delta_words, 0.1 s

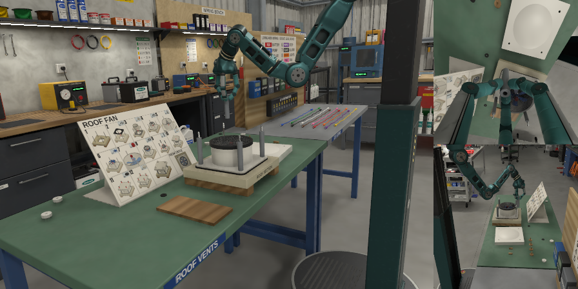R 30 152 1302, 0 100 1, 71 1 -71, 11, tips 0 -14 152, 11 7 151, -12 7 151. Base. Camera 1233, -2 26 97, 100 6 0

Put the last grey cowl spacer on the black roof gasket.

R left 12 up 16 near 43 tipnear 1 ccw 7 close 11t500515491i481489488m519489488 B500500500
